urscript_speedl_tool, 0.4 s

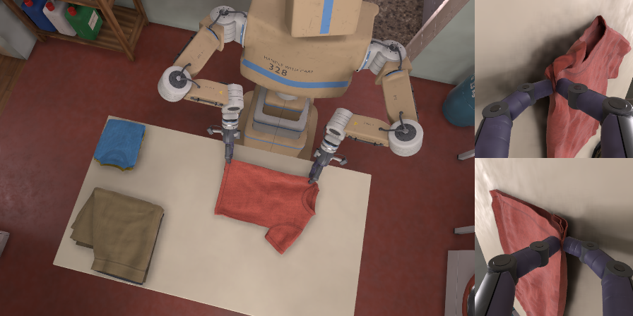R -26 1223 339, -3 72 -70, 17 69 70, 0, tips 0 -1 144, 0 15 145. L 292 1229 263, -30 71 -63, -17 -69 -70, 0, tips 0 9 144, 0 -7 143. Base. Camera 1263, 0 96 27, 100 0 0

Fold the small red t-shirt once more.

speedl(in_tool([-0.003, 0.047, -0.025, -0.34, 0.00, 0.05]), a=5) # right
rq_move(255) # right
set_thumb([0.000, 0.000, 0.000]) # right
set_index([0.000, 0.000, 0.000]) # right
speedl(in_tool([-0.005, -0.053, -0.032, 0.34, 0.00, -0.05]), a=5) # left
rq_move(255) # left
set_thumb([0.000, 0.000, 0.000]) # left
set_index([0.000, 0.000, 0.000]) # left
set_base([0.000, 0.000, 0.000])
